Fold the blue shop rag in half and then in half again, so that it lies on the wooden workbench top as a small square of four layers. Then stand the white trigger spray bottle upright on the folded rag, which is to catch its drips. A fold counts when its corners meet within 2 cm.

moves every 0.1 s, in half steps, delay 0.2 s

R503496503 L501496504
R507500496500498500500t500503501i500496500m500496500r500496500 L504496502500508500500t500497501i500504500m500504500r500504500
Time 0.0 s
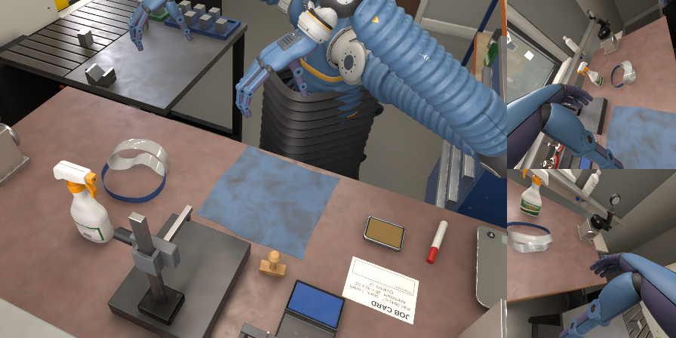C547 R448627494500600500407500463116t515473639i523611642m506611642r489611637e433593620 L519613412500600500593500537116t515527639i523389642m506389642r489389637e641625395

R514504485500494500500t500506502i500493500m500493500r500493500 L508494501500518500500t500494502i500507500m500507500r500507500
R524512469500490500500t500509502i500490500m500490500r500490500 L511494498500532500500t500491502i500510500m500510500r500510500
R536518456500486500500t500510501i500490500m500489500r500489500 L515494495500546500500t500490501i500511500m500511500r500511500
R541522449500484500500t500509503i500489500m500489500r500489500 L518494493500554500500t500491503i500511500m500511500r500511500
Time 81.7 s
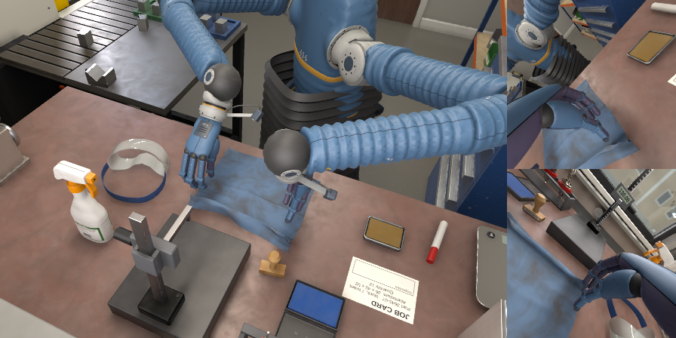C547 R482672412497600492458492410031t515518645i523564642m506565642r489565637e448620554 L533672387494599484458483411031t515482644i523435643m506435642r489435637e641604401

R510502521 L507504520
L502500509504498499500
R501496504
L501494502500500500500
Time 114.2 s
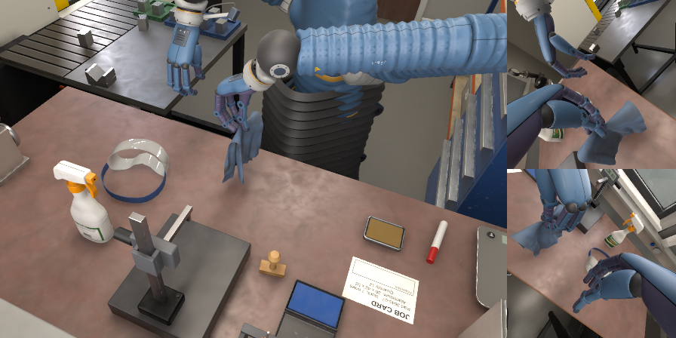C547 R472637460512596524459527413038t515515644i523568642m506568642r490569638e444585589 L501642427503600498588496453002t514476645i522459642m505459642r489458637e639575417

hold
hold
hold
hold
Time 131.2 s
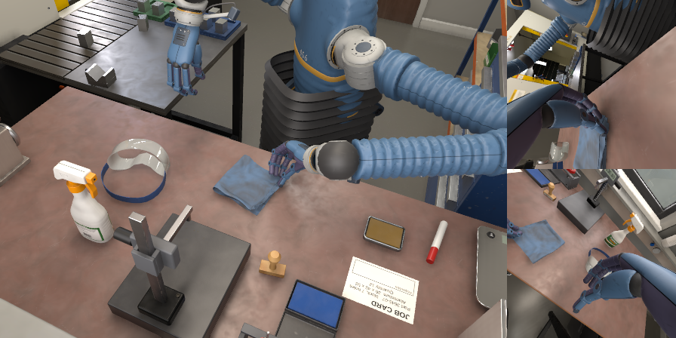C547 R472637460512596524459527413038t515515644i523568642m506568642r490569638e444586589 L529682421456590506519515403010t515470645i523446641m506444641r489444637e673632411

L500504503t501508500i500497501r500499500
Lt502509500i501496501
hold
Lt503509500
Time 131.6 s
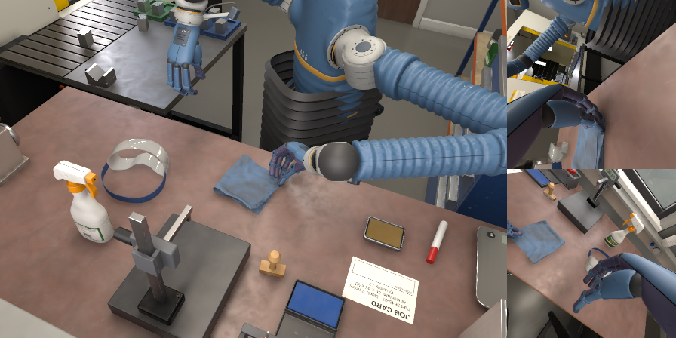C547 R472636460512596524459527413038t515515644i523568642m506568642r490569638e444586589 L529683421456590505518515403007t513468644i523446642m506445642r489444637e673631411

Lt503510500
Lt506490499
hold
Lt505490500
hold
L498502504500500500500
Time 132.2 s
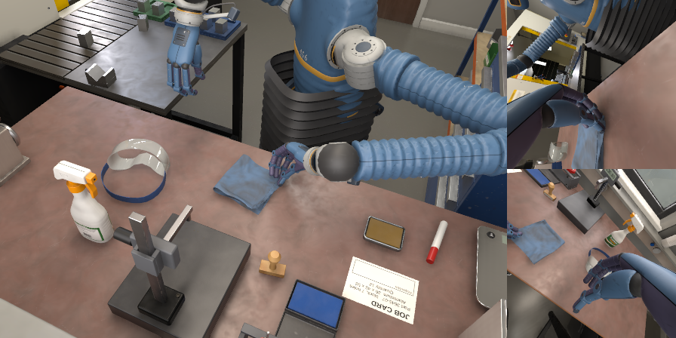C547 R472637460512596524459527413038t515515644i523568642m506568642r490569638e444586589 L529683421456590505518515403004t515464643i523444642m506444642r489444637e673632411

hold
hold
Lt503499500
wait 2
L501494504
L501486504
L500476503
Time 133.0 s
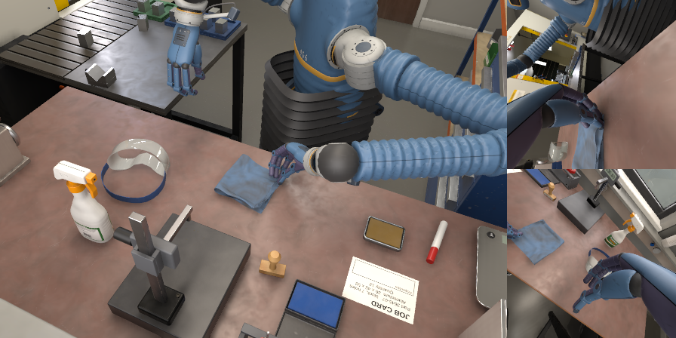C547 R472637460512596524459527413038t515515644i523568642m506568642r490569638e444586589 L529683421456590505518515403001t516460644i523444642m506444642r489444637e673632411

L500472503
L501480504
hold
hold
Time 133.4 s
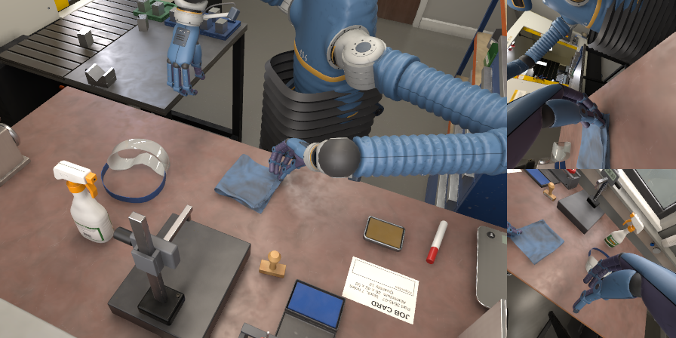C547 R472636460512596524459527413038t515515644i523568642m506568642r490569638e444586589 L529679421456590505518515403000t519459644i524444642m506444642r489444637e673632411

L501496502
hold
L501498502t496512500i499501500m500501500r500501500
L500504503t496516501i499498500m500497500r500497500
L500504503t497518501i500494500m500494500r500493500
Lt499513500i500492500m500491500r500491500
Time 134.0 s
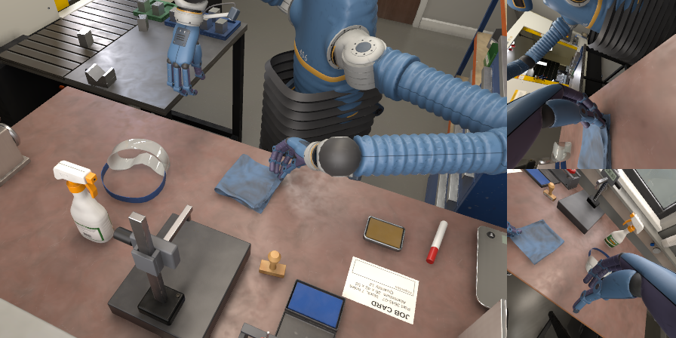C547 R472636460512596524459527413038t515515644i523568642m506568642r490569638e444586589 L529679421456590505518515403002t518461644i523444642m506444642r489444637e673632411

L503492503
L503486503i500497500
L501478502
L500474503
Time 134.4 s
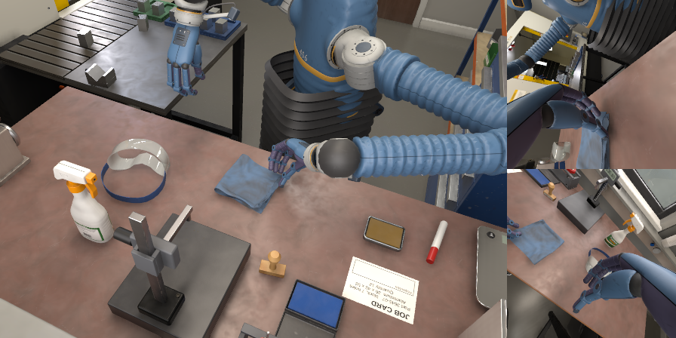C547 R472637460512596524459527413038t515515644i523568642m506568642r490569638e444586589 L529680421456590505519515403028t515480644i523437642m506436642r489436637e673632411

L500470503
L500470503
L503476503
hold
